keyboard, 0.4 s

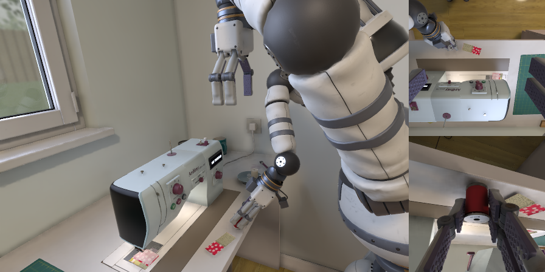R 70 455 626, -60 79 12, -19 0 -98, 29. L 65 67 490, 0 100 0, -49 0 -87, 120. Camera 489, -2 28 96, 100 9 0

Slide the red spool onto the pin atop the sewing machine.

R> a3 r29 w2 x7
